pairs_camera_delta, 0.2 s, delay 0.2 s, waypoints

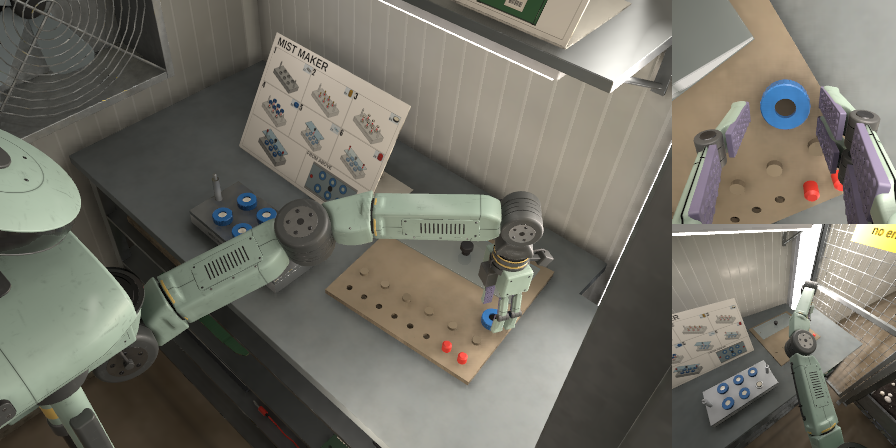R 305 163 1276, 0 70 71, 29 68 -67, 56. Camera 1074, 0 -70 -71

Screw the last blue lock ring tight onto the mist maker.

position x=-1 y=+12 z=+10
